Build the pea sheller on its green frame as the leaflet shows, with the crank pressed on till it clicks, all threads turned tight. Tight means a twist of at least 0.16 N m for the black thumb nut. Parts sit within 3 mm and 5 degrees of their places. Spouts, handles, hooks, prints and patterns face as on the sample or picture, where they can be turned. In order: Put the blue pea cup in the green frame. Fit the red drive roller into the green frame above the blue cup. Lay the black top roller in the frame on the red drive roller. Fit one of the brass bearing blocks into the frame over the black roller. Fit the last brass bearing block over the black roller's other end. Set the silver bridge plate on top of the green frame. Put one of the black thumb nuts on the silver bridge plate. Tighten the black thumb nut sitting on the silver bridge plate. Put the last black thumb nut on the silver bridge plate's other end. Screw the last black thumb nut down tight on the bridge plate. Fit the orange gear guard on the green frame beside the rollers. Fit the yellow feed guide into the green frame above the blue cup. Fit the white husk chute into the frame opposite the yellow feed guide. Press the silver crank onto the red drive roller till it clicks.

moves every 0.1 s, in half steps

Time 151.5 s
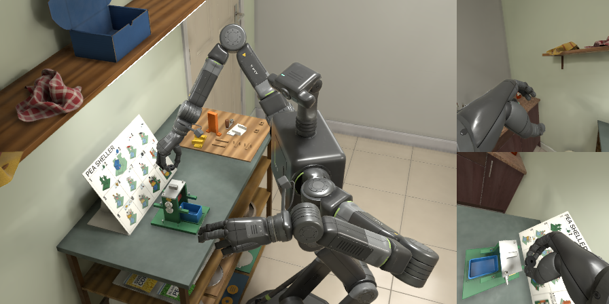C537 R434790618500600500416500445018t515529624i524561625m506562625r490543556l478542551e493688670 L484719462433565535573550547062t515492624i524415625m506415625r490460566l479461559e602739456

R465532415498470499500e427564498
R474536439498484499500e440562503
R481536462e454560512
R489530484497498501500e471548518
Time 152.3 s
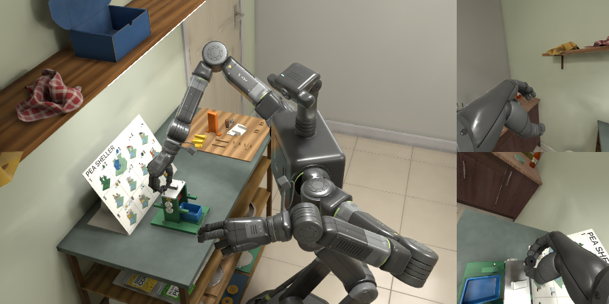C537 R428800603500600499425500434019t515529624i523562625m506562625r490543556l478542551e479704672 L484719462433565535573550547062t515492624i524415625m506415625r490460566l479461559e602739456

hold
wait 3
R499502504
R500502506
hold
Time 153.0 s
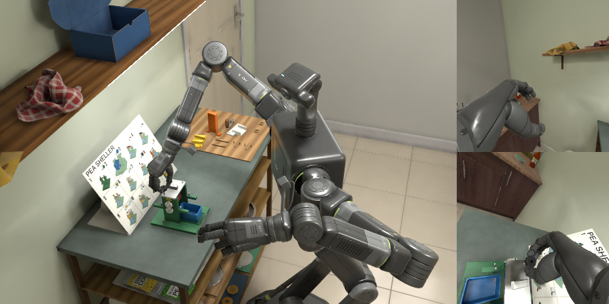C537 R428800603500600499425500434019t515529624i523562625m506562625r490543556l478542551e479704673 L484719462433565535573550547062t515492624i524415625m506415625r490460566l479461559e602739456

hold
hold
R497502501502500501500
R497506501e495516509
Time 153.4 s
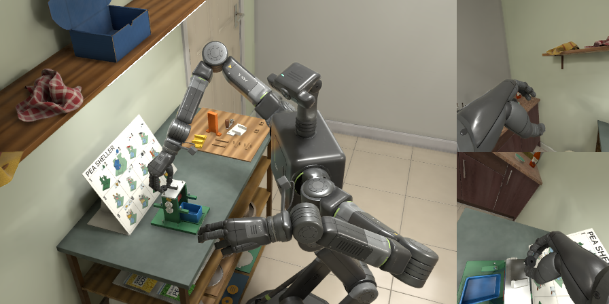C537 R428800604500600500425500434019t515529624i523562625m506562625r490543556l478542551e479704673 L484719462433565535573550547062t515492624i524415625m506415625r490460566l479461559e602739456

R498508499e493524515
R497508501e494524517
R499508502
R499508504
